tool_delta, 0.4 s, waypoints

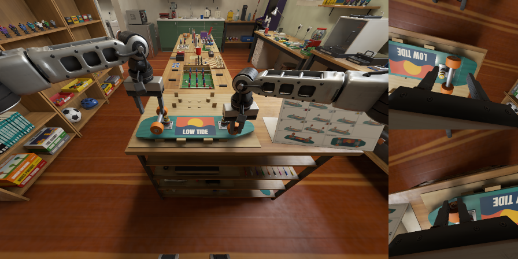R 169 376 370, 9 100 1, -100 9 1, 20. L -159 295 396, 0 100 0, -100 0 1, 66. Base. Head 0 45. Camera 474, 0 71 71, 100 0 0

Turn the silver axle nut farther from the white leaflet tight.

R500499509500500500480 L500500500 E499500
